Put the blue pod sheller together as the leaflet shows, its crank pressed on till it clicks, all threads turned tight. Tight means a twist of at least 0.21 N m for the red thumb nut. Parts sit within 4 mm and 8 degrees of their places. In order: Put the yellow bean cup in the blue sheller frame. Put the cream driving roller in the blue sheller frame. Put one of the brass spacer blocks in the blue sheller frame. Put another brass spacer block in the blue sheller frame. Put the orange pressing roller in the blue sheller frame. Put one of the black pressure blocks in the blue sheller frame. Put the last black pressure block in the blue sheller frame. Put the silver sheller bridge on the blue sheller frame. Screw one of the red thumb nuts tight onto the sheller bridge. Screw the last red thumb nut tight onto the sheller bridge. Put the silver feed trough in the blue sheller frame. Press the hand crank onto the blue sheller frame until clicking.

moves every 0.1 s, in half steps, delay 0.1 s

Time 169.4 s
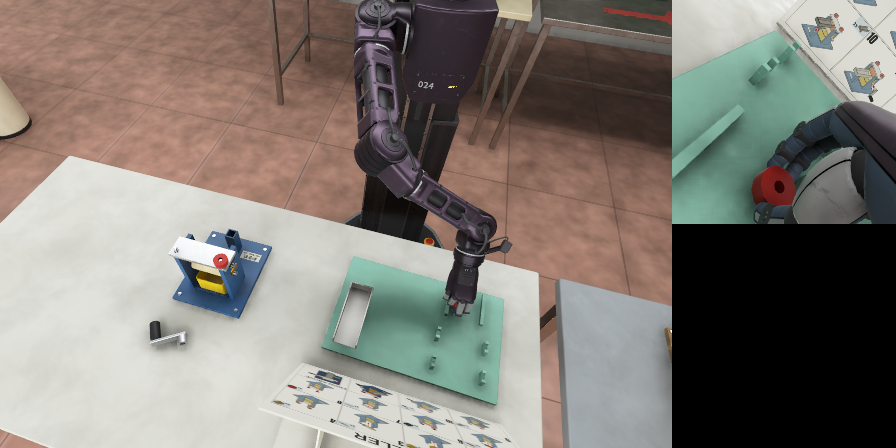C553 R578708350500600500478500402022t513523604i520557605m505557604r492534553l482533548e527633398

R501498502m500489497r500500498l500500498
R501496502r500500498l500500498e503492498
R501486502
R498474501t501520494r500500498l500500498
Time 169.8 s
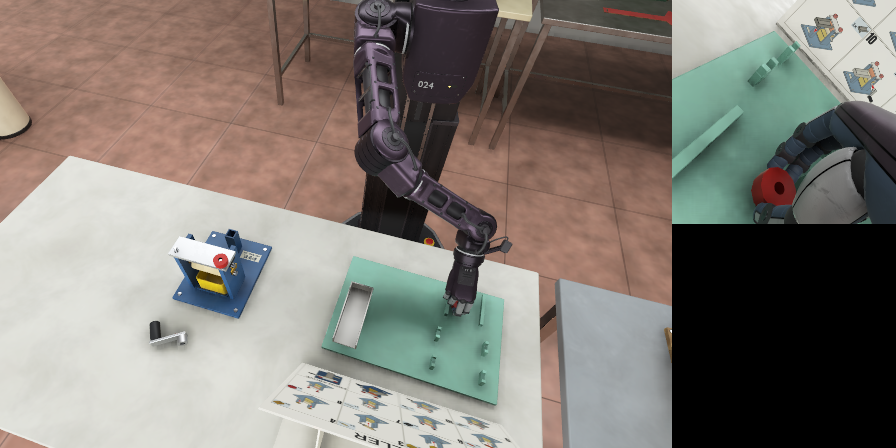C553 R578708350500600500479500402022t513522604i519556605m505557605r492534551l482533546e527633397

R485464503
R469454503
R447444506r500501498l500501499
R425438506e418446498
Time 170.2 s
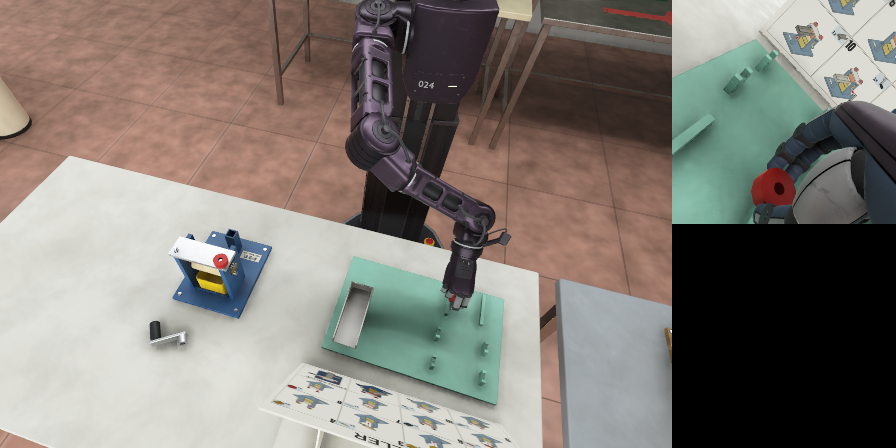C553 R573700351500600499478499402022t513522604i519556605m505556605r492534549l482533544e522628396

R403440505e406442506
R393444505502502499500e401446516
R389450505r499501499l500501499
R389456505501502502500
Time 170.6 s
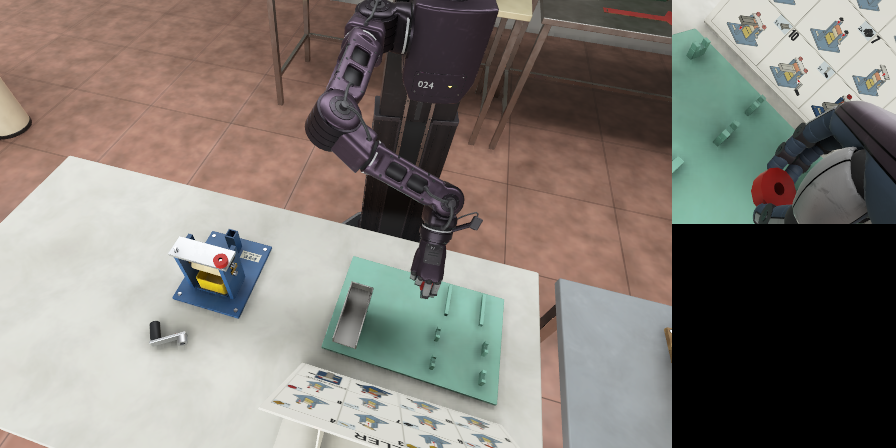C553 R553687351500600499478500403022t513522604i519556605m505556605r492535548l482534543e503616398

R388460503
R388462503500502500500e411464550
R385462503500502500500
R388464503
